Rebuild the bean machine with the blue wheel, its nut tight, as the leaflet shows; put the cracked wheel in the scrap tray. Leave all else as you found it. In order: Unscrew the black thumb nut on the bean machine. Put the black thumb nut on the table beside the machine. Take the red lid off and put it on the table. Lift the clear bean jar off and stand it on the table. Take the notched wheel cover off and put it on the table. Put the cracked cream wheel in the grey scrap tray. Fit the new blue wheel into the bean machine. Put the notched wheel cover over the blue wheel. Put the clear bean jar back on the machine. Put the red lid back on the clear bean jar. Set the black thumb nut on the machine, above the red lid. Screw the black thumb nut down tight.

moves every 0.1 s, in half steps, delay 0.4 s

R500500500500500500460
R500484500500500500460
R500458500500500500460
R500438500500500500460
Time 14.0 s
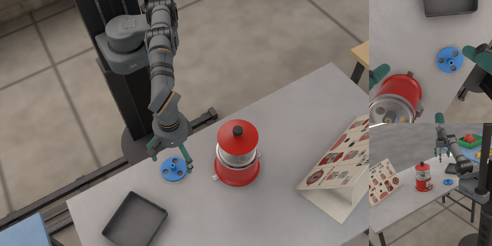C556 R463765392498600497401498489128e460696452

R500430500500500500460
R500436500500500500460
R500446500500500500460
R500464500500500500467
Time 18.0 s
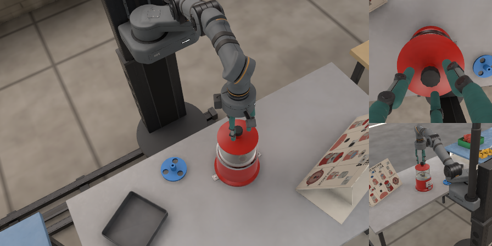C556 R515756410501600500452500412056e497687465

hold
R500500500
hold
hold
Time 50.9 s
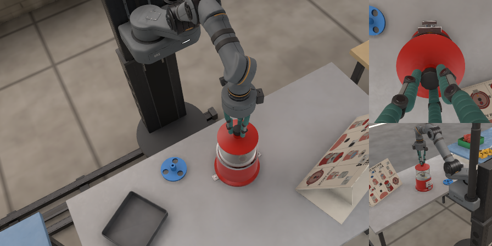C556 R515758410500600500528500596031e494674464

R499500502501402498500
R499502502500440500500
R500502500500480500500
hold
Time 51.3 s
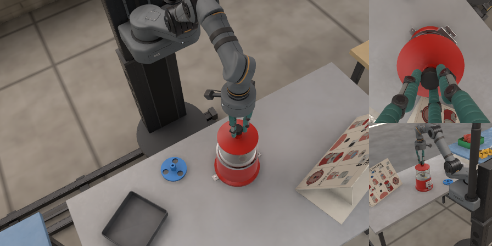C556 R515756410501600500450501587031e493672463

hold
R485470512
R468450524500504500500
R440476542500506500500e473468545
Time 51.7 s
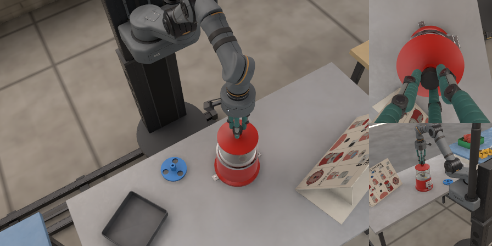C556 R515757410501600500422501563031e492670462

R425516554502508501500
R421538559502510501500
R424546555501510503500
R438564544501508503500
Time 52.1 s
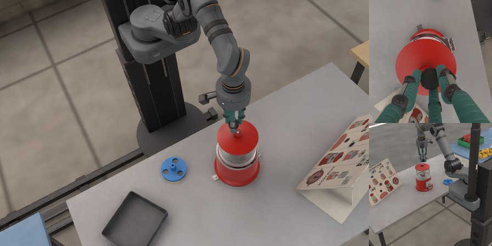C556 R510751413501600499424501564031e489667466

R456586531502504501500
R469600523502504501500
R474602519
R473600520499504502500e500540467
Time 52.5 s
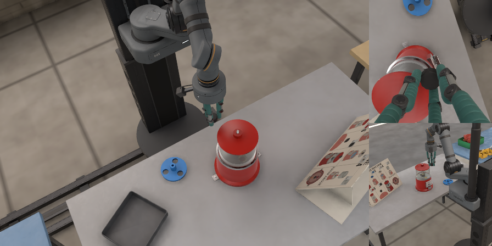C556 R493760425501600499428502570031e482661477

R473598520
R473598520500502500500
R475600517500502500500
R480596513
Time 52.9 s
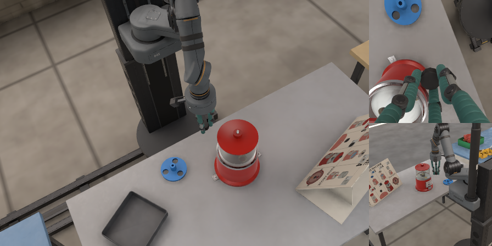C556 R486782430501600500430500571031e481665472

R486586510497502501500
R491566506
R496548502
R500524500500500500500
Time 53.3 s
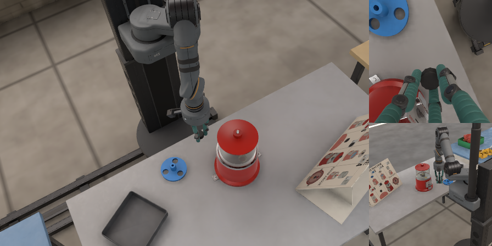C556 R481802434501600501431500573031e479676462

hold
hold
R500500500
R500502500
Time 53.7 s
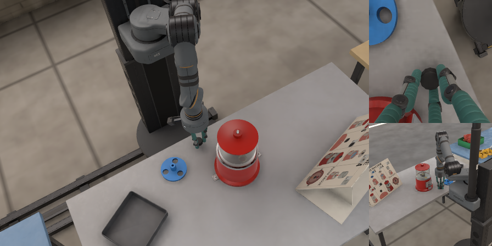C556 R479818436501600500432500573031e478687454

R500510500
R500518500
R500518500
R498512499
